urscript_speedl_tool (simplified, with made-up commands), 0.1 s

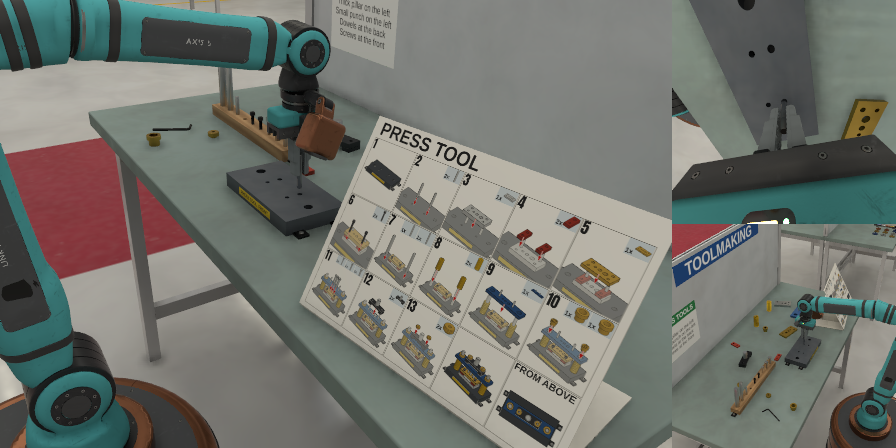R -56 464 1071, -1 100 0, 83 0 55, 9. Base. Camera 1418, 1 48 88, 100 -3 0

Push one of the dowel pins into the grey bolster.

speedl(in_tool([0.000, 0.000, 0.000, 0.00, 0.00, 0.00]), a=5)
rq_move(255)
set_base([0.000, 0.000, 0.00])
